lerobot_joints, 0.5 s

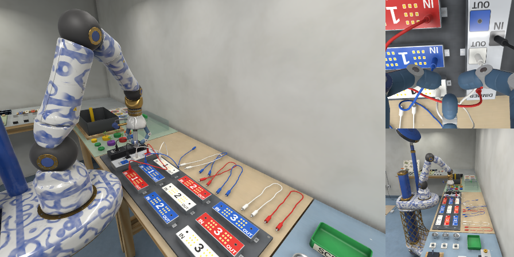R joints 26 17 57 126 -19 47 -14, 371 146 136, -1 1 -100, 55 84 0, 22, tips 0 -19 133, 16 9 133, -16 10 133. Torso joints 569. Base. Camera 42 -607 538, 62 69 -37, 75 -66 1
{"j1.pos": 26.2, "j2.pos": 17.1, "j3.pos": 57.0, "j4.pos": 125.8, "j5.pos": -18.8, "j6.pos": 46.7, "j7.pos": -14.0, "grip.pos": 15, "thumb_x.pos": 0.0, "thumb_y.pos": -18.9, "thumb_z.pos": 132.9, "index_x.pos": 16.3, "index_y.pos": 9.5, "index_z.pos": 132.7, "middle_x.pos": -16.3, "middle_y.pos": 9.6, "middle_z.pos": 132.8, "t1.pos": 569.5, "forward.pos": 0.0, "left.pos": 0.0, "turn_left.pos": 0.0}

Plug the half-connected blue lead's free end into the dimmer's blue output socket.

{"j1.pos": 24.9, "j2.pos": 19.2, "j3.pos": 54.6, "j4.pos": 122.5, "j5.pos": -20.9, "j6.pos": 46.4, "j7.pos": -7.1, "grip.pos": 16, "thumb_x.pos": 0.0, "thumb_y.pos": -19.0, "thumb_z.pos": 132.9, "index_x.pos": 16.6, "index_y.pos": 9.2, "index_z.pos": 132.7, "middle_x.pos": -16.7, "middle_y.pos": 9.3, "middle_z.pos": 132.8, "t1.pos": 568.9, "forward.pos": 0.0, "left.pos": 0.0, "turn_left.pos": 0.0}
